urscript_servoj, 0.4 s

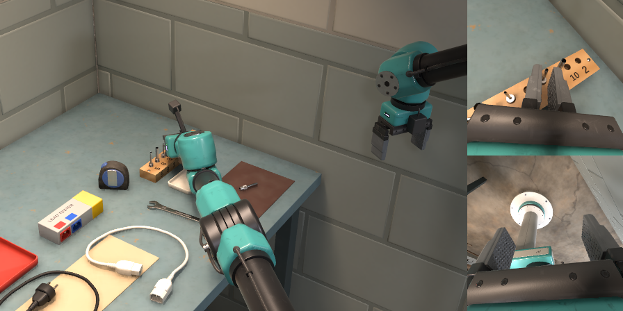R joints -10 18 110 -24 57 24, 541 -275 249, 0 0 -100, 0 -100 0, 94. L joints -8 88 30 -102 11 -96, 1026 32 53, 90 -10 -43, -11 -99 -1, 12. Camera -441 638 1047, 74 -39 -55, -44 -90 4
servoj([-0.1708, 0.3163, 1.9249, -0.4125, 1.0028, 0.4128]) # right
rq_move(0) # right
servoj([-0.1378, 1.5429, 0.5218, -1.7798, 0.1840, -1.6671]) # left
rq_move(221) # left

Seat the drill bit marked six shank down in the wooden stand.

servoj([-0.1661, 0.3952, 1.8587, -0.3650, 0.9564, 0.2024]) # right
rq_move(123) # right
servoj([-0.1346, 1.3869, 0.8133, -2.0796, 0.2791, -1.2834]) # left
